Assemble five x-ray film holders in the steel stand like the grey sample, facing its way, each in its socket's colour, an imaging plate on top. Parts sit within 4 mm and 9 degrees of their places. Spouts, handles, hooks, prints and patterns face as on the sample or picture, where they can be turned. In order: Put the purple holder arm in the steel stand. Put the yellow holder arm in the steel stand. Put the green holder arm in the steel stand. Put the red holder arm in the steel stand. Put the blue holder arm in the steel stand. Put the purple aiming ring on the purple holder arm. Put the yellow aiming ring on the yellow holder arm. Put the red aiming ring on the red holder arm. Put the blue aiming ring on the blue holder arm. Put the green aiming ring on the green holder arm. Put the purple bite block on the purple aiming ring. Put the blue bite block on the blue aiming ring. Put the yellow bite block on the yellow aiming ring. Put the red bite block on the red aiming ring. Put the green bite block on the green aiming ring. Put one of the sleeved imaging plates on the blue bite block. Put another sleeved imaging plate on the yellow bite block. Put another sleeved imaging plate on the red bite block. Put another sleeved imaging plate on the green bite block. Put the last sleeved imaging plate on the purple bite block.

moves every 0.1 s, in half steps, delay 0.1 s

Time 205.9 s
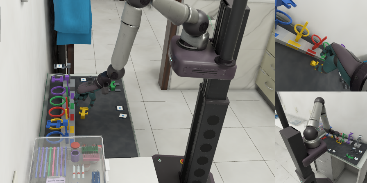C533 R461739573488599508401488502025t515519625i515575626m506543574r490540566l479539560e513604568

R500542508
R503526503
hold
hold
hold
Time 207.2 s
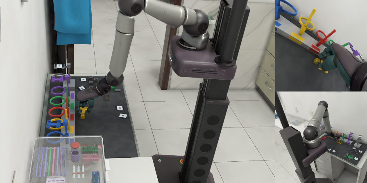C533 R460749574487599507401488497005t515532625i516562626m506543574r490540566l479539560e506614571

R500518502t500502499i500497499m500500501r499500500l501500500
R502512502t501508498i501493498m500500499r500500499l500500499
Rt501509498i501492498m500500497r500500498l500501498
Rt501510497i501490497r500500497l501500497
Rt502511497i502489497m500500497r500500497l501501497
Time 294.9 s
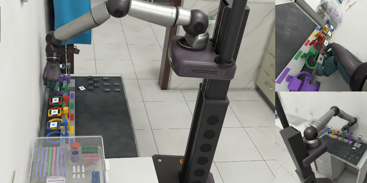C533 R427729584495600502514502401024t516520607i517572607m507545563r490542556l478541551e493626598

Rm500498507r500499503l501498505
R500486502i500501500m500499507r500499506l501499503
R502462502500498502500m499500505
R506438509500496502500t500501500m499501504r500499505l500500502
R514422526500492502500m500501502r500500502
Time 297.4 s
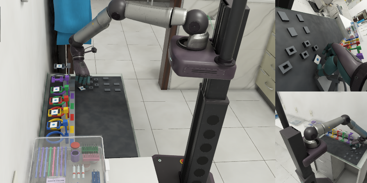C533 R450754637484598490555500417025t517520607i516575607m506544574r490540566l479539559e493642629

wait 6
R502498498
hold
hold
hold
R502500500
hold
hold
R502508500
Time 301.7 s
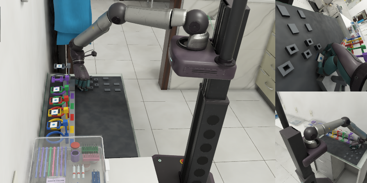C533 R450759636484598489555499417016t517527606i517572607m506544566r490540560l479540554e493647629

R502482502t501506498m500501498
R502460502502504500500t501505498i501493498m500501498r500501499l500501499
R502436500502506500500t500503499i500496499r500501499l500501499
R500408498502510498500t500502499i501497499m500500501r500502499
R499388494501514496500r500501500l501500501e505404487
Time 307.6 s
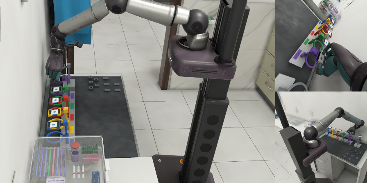C533 R424730607488599500511502401022t516523606i516574608m506545563r490543556l478542551e492627611

Rm500498507r500497504l500499503
Rt501505500i501495500m500499509r500498509l501498507
Rt501505500i500495500
Ri500495500
Rt500499500
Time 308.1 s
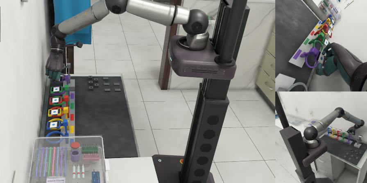C533 R424730607487599500511502401018t517524606i517571608m506543573r490540565l478539558e492627611

Rt500500499i501497499r500500499
Rt500504498i501494497m500500497r500500497l500500498
Rt500508498i501492497l501500497
Rm500500497r500500497
Rt501510498i501492498m500500497r500500497l501501497
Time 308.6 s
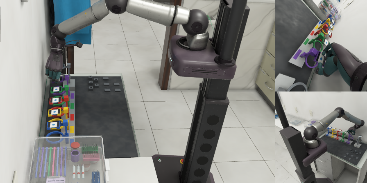C533 R424730607487599500511502401017t517524606i517568607m506543571r490540564l479539558e492627611

Rt501510497i501492497m500500497r500500497
Rm500500497r500500497l500500498
Ri501491497m500500497r500501497l500500498
hold
Rm500500497r500501498l500501498
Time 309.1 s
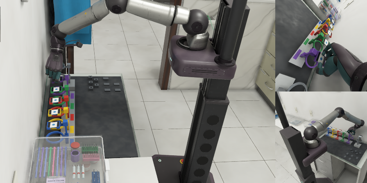C533 R424730607487599500511502401016t516525606i517568607m507543567r490540559l479540554e492627611

hold
hold
R504504499m500501499r500501499l500501499
R504506499
R504508501
R504510501m500501499r499501499
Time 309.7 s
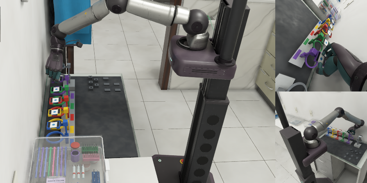C533 R424730606487599500511502401016t516525606i517568607m507544563r490542557l478541551e492627611

hold
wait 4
R504502501t501504499i501495499
R504498501t500500501i500499500
Rt500498500i500502500
R502498500t499495501i499503499
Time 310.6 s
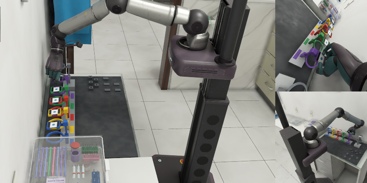C533 R424730607487599500511502401017t516525606i517569608m506545563r489542556l478542551e492628611

Rt499495501i499504500
R502498500t500497500i500503500
Ri500502500m500499505r500498503l500499503
Ri500501500m500499506r500498506
R502486502t500497500i499503500m500500506r500500505l501498506
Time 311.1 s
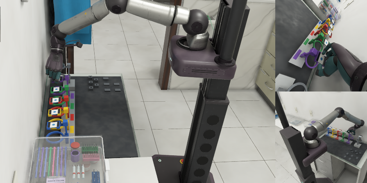C533 R424730606488599500511502401024t516520606i517574607m507545564r490542557l478541552e492627611

R502464502t500497501m500500506r500500503
R511438502t500497501m500499505r500500502l500500503
R523420503i500501500m500499504r500500502l500500502
R536416506r500500502
R544424507r500500502
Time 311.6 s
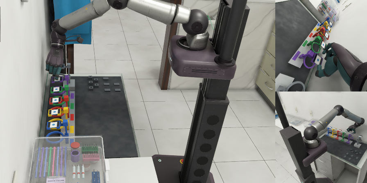C533 R425722607487599500511502401028t516517607i516577607m506543573r490541563l478540558e494620610

R538446506l501500501
R526470505r500500502
hold
hold
hold
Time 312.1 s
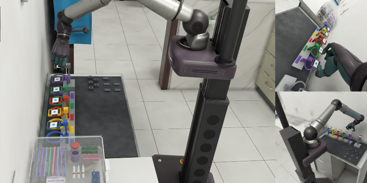C533 R432711608487599500511502401029t516516607i516577607m506543574r490541566l479539560e498608608

hold
hold
hold
hold
R502498500
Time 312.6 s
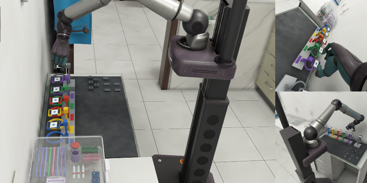C533 R432711608487599500511502401029t516516607i516577607m506543574r490541566l479539560e498608608

hold
hold
hold
hold
hold
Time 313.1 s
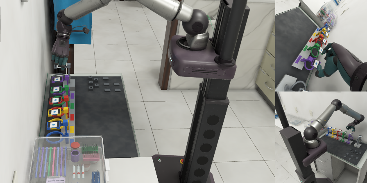C533 R432711608487599500511502401029t516516607i516577607m506543574r490541566l479539560e498608608

done
